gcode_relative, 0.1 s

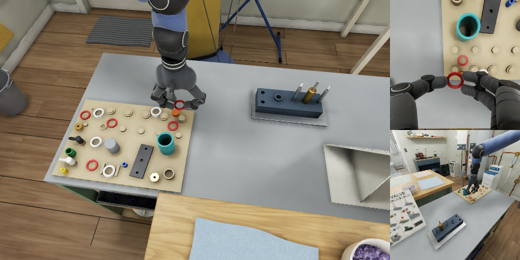R 790 -306 104, 0 -1 -100, -45 -89 0, 27, tips 0 -27 159, 15 23 160, -15 23 160. Base. Camera 1214 -357 704, -47 11 -88, 26 96 -2

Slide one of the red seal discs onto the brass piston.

G91 G1 X3.5 Y19.5 Z4.2 A0.2 B0.0 C-3.7 S12.8
